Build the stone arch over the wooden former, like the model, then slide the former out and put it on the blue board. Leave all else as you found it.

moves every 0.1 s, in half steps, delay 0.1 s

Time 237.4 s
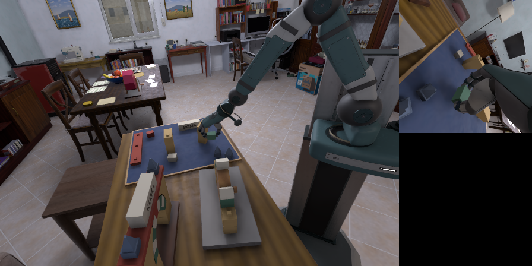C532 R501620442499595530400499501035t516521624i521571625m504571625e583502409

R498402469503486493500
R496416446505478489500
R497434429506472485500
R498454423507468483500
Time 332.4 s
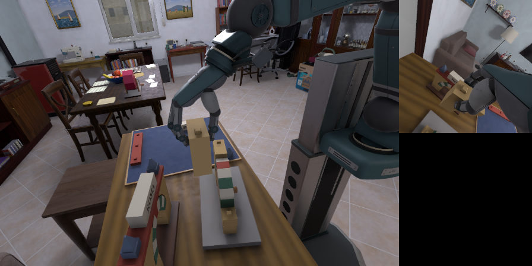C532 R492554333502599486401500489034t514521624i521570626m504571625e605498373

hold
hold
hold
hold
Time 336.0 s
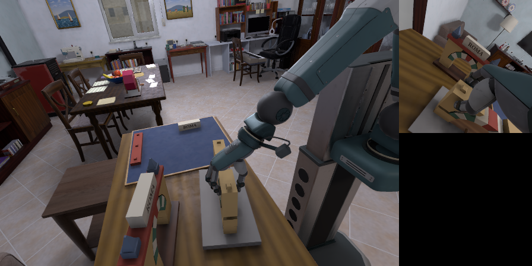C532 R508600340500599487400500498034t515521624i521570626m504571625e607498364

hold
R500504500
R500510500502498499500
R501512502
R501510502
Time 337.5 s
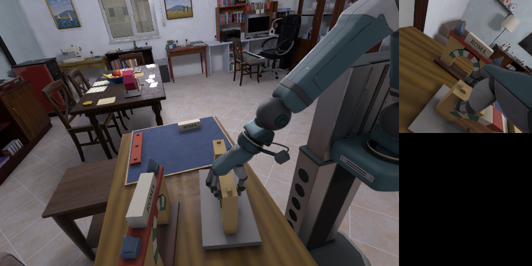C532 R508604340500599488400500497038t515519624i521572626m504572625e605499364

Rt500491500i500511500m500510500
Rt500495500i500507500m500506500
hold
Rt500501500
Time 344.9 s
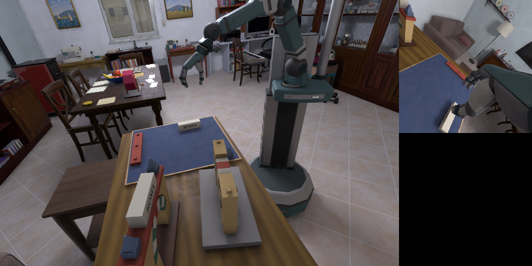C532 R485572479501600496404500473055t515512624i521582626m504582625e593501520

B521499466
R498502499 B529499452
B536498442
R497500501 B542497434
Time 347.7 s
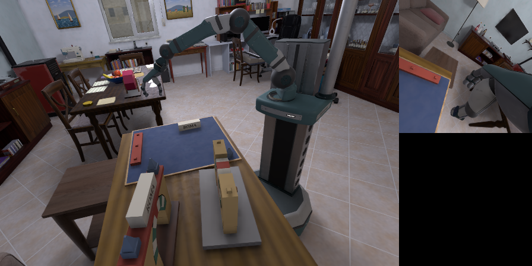C532 R425590501500600499400500510064t515507624i522586626m504586625e539514496

R451552416502484500500
R455552415502484502500
R458552411502482502500
R460552409502484500500
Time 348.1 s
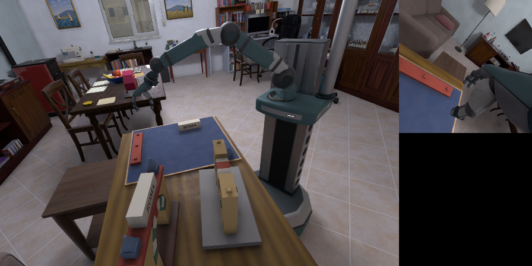C532 R413603481500600501400500495064t515507624i522586626m504586625e526529488

R463550413502484500500
R469550420502486502500
R476550431502488502500
R482552444502490502500
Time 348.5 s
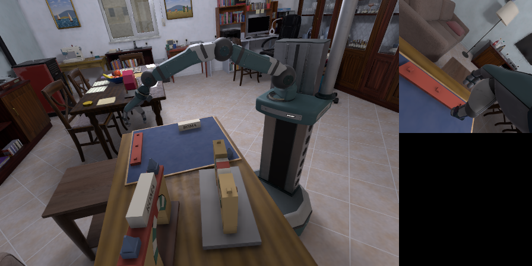C532 R406615463500600503401500484064t515507624i522586626m504586625e518543481

R488552460500494502500
R493550473500496500500
R498542486
R499534494
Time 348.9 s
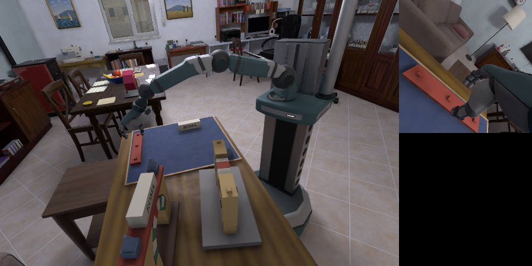C532 R403626456500600503402501479064t515507624i522586626m504586625e515552478

R500518498
hold
R500500500
hold
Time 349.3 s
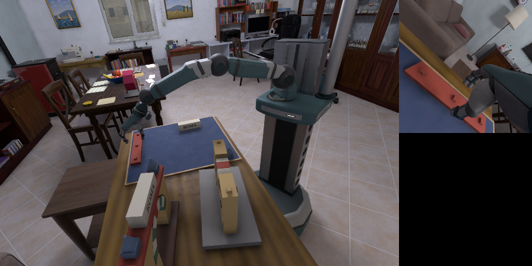C532 R403629456500600503402500479064t515507624i522586626m504586625e515553478

R500502500
R500518500500500502500
R502536500
R502544502
R500542502
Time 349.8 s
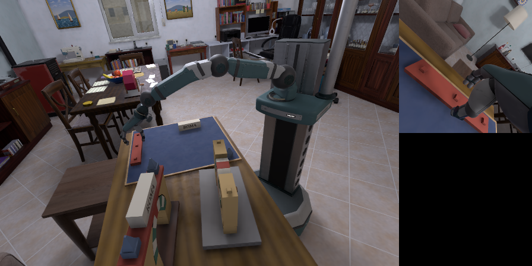C532 R404634456499600503402500479064t515507624i522586626m504586625e514555477

R500534500
R500526500
R500514500
hold
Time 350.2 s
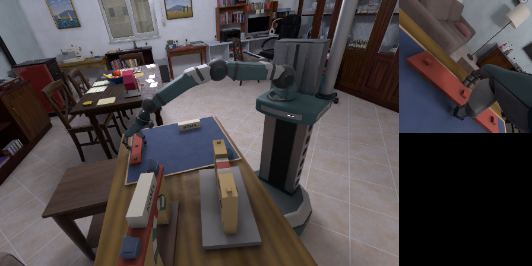C532 R403641456499600503402500479064t515507624i522586626m504586625e514559477

hold
Rt500505500i500496500m500495500
hold
Rt500505500m500495500
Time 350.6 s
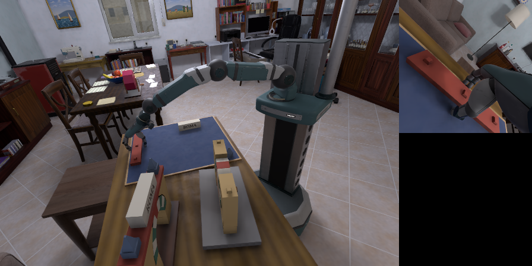C532 R403641456499600503402499479061t515509624i521585626m504584625e514559477

Rt500505500i500496500m500495500
Ri500495500m500495500
Rt500504500m500495500
Rt500504500i500495500m500495500
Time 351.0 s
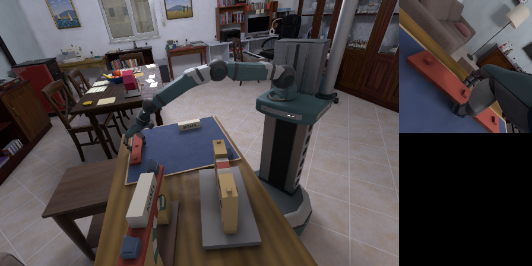C532 R403641456499600503402499479050t515514624i521581626m504577625e514559477

Rt500504500i500495500m500498500
Rt500504500i500495500m500501500
Rt500499500i500495500m500501500
Rt500499500i500494500
Ri500494500
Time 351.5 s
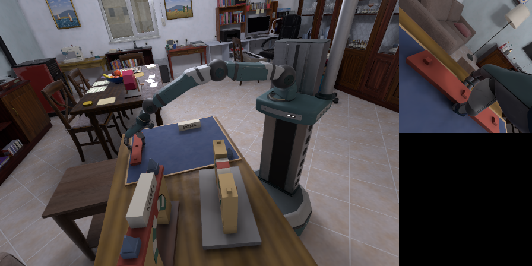C532 R403641456498600503402499479047t515514624i521576626m504577626e514559477

Ri500493500
Rt500503499i500496499m500498499
Rt501511499i499492498m500496499
Rt501518497i499488497m500494498
R502494500t501519497i499487497m500494499
R500480500t502519497i500486497m500494499
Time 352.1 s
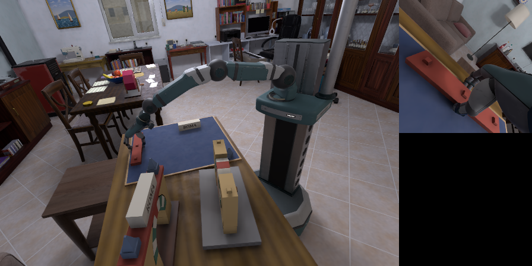C532 R404641456499600503402500479043t515517624i521574625m504575625e514558477

R500458504
R503436510
R509426529500504500500t501519497
R516426556500508500500
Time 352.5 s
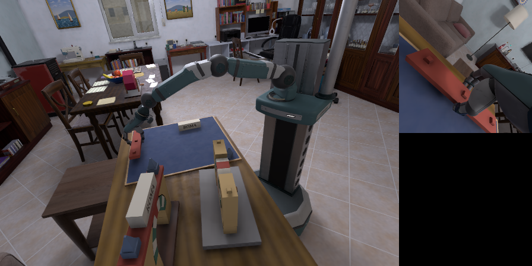C532 R404630458499600503402500480043t515516624i522574625m504575625e516550479

R524436577500512500500
R532446590500512500500
R536456595500514500500
R540458595500514498500
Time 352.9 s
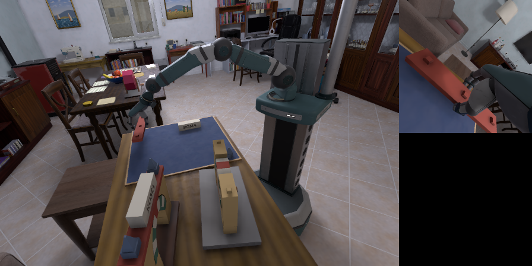C532 R410619474499600503401499488043t515516624i522574625m504575625e520538484

R542460595500514498500
R544460593500514500500
R548458592500514500500
R552458590500514498500
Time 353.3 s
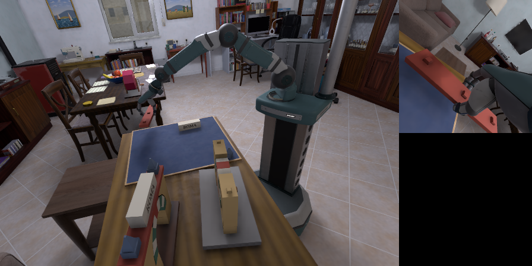C532 R420610496499600503400499501043t515516624i522574625m504575625e531522494

R554458591500516498500
R557458589500516500500
R559456585500514500500
R563456584500514498500
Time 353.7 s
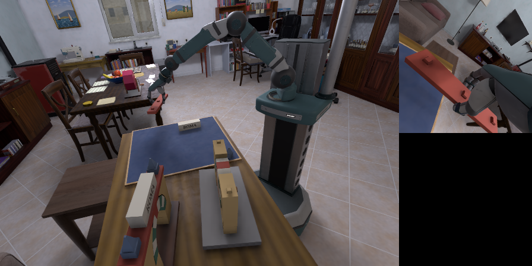C532 R432601515499600503401499512043t515516624i522574625m504575625e541513500

R566456580500516498500
R568456578500516500500
R572456574500516500500
R574456573500516498500
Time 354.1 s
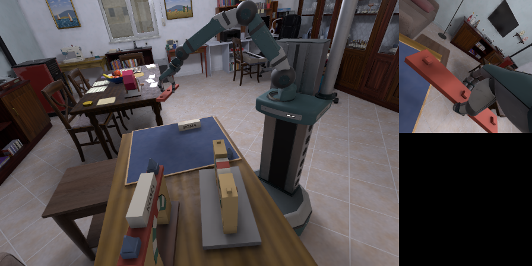C532 R447593531500600503403499524043t515516624i522574625m504575625e554504503

R577454569500516498500
R579454567500516498500
R580454561500516498500
R576456555500516500500
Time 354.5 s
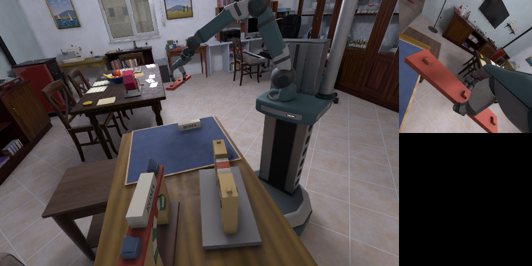C532 R462585543501600503406500535043t515516624i522574625m504575625e564500504

R571460548500514500500
R566462544500512498500
R558466537500512498500
R551472530500510500500
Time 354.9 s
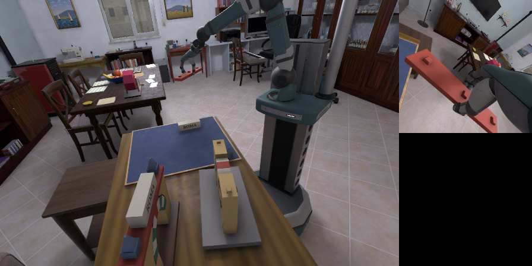C532 R476576553501600503410499544043t515516624i522574625m504575625e576495502

R544476523500508500500
R536480518500506498500
R523486513500504498500
R509492507
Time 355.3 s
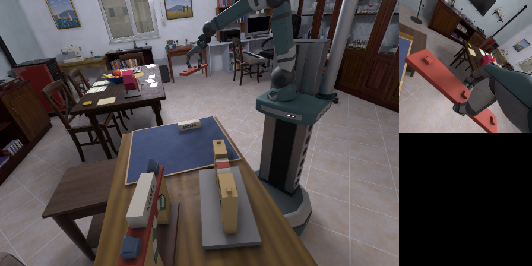C532 R485572557501600503413500550043t515516624i522574625m504575625e582494499

hold
hold
R502498500
B500500502
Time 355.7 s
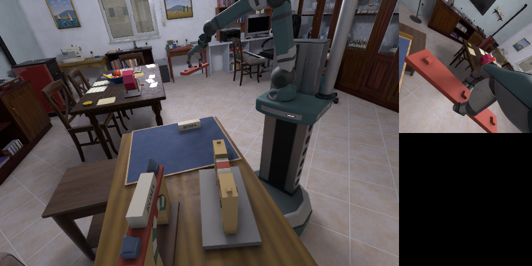C532 R486572557502600503413500550043t515516624i522574625m504575625e583494499

B500500507
Rt502519497m500493498 B500500515
B500500524
R500496498 B500500532
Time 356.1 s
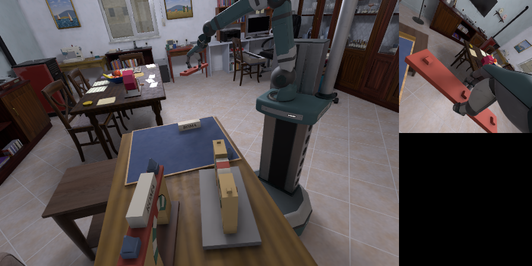C532 R484572554502600503412500547043t515516624i522574625m504575625e583494499

B500500539
B500500546
R500498498 B501500552
B501500558
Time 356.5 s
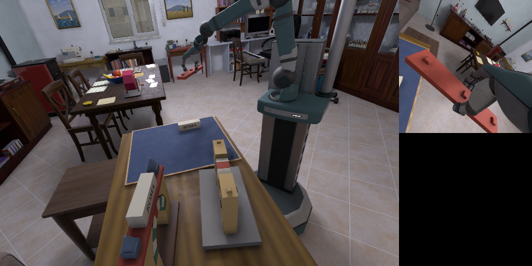C532 R478572538501600503407500536043t515516625i522574625m504575625e584494496

B500500564
B500500569
R500496500 B500500573
B500500577
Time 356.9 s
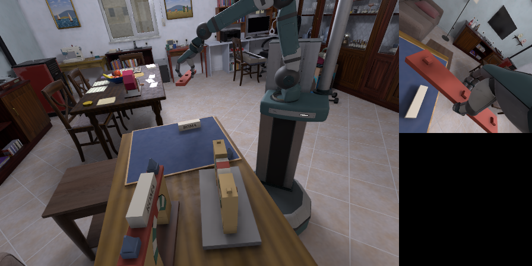C532 R474572512501600503401500517043t515516625i522574625m504575625e585494491

B501500579
B501500581
B500500582
B500500583
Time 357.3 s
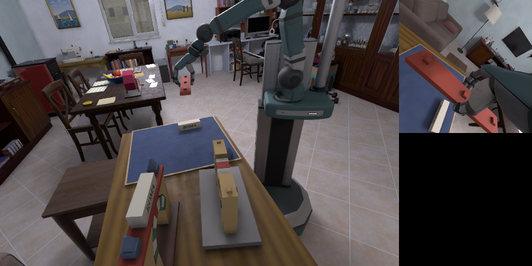C532 R475572479500600503400500492043t515516625i522574625m504575625e588494486

B501500583
B501500582
B500500580
B500500577
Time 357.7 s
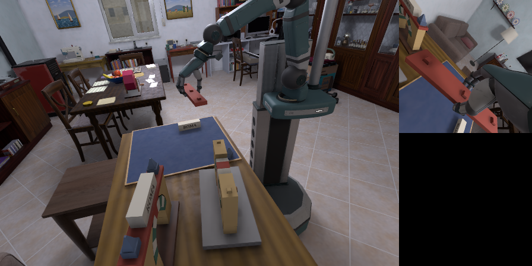C532 R486572443499600503406500465043t515516625i522574625m504575625e593494481

B500500573
B500500569
B501500564
B501500559
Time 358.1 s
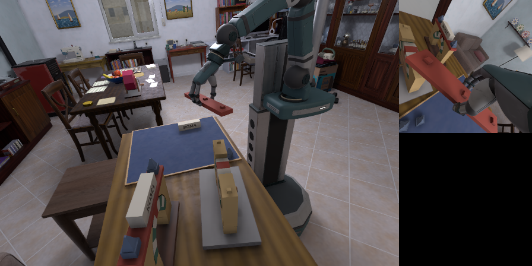C532 R499572422498600503415500448043t515516625i522574625m504575625e597494479

B500500553
R500498500 B500500546
B500500539
R500498500t501519496i499487498 B500500532
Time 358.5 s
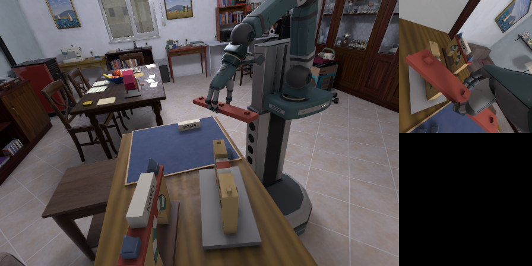C532 R512572406498600503424500436043t515516625i522574625m504575625e600494478

B500500524
R500496502 B500500516
R498496502 B500500508
hold
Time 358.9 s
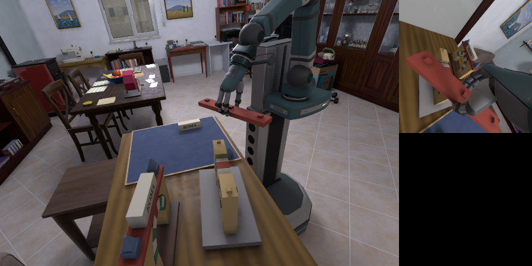C532 R519572400497600503428500431043t515516624i521574626m504575625e602494478

R500498500
hold
hold
hold
